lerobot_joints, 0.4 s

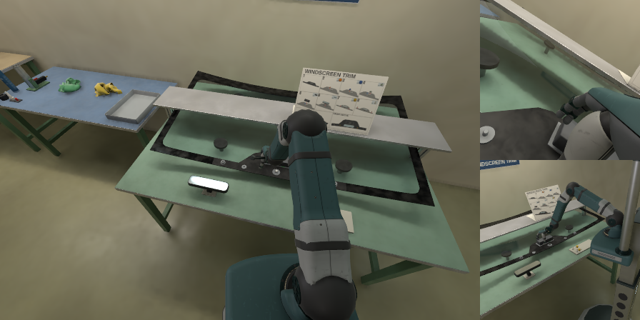R joints 1 58 98 -20 18, 688 16 937, 14 18 -97, 96 -26 9, 80, tips 15 -1 124, 24 94 126, 6 94 126. Torso joints 802. Base. Camera 17 169 1749, 64 -3 -77, -5 -100 0
{"j1.pos": 0.8, "j2.pos": 57.8, "j3.pos": 98.1, "j4.pos": -19.6, "j5.pos": 17.9, "grip.pos": 83, "thumb_x.pos": 14.9, "thumb_y.pos": -0.9, "thumb_z.pos": 124.2, "index_x.pos": 23.5, "index_y.pos": 93.9, "index_z.pos": 125.7, "middle_x.pos": 6.5, "middle_y.pos": 93.8, "middle_z.pos": 125.6, "t1.pos": 802.2, "forward.pos": 0.0, "left.pos": 0.0, "turn_left.pos": 0.0}

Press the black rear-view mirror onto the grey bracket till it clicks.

{"j1.pos": -9.2, "j2.pos": 57.8, "j3.pos": 106.4, "j4.pos": -32.6, "j5.pos": 34.3, "grip.pos": 82, "thumb_x.pos": 14.9, "thumb_y.pos": -0.3, "thumb_z.pos": 124.2, "index_x.pos": 23.6, "index_y.pos": 94.0, "index_z.pos": 125.7, "middle_x.pos": 6.5, "middle_y.pos": 93.7, "middle_z.pos": 125.5, "t1.pos": 802.2, "forward.pos": 0.1, "left.pos": 0.0, "turn_left.pos": 0.0}
